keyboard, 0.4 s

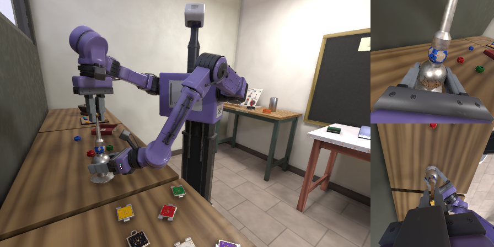R -271 130 507, 0 100 0, 64 0 77, 15. L -275 289 508, -95 26 15, 15 0 99, 59. Base. Camera 343, 1 26 96, 100 -4 0

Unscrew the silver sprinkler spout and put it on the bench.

R> q48 x14 L> x10
